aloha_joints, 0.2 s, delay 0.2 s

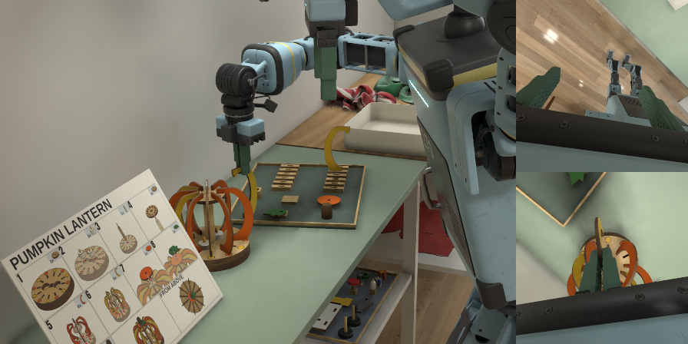R joints 104 55 -92 104 -91 88 3, 467 -300 177, -1 0 -100, -71 70 1, 5. L joints 6 135 45 104 -38 102 -138, 323 288 530, 0 0 -100, 0 -100 0, 110. Torso joints 485. Base. Camera 407 1362 812, 1 -93 -36, -100 0 -5
[0.111, 2.361, 0.785, 1.809, -0.664, 1.779, -2.411, 1.00, 1.814, 0.968, -1.607, 1.813, -1.586, 1.532, 0.051, 0.04, 0.485, 0.000, 0.000, 0.000]

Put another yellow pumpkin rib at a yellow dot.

[0.113, 2.361, 0.786, 1.808, -0.662, 1.780, -2.411, 1.00, 1.797, 0.815, -1.597, 1.678, -1.595, 1.524, 0.271, 0.00, 0.485, 0.000, 0.000, 0.000]
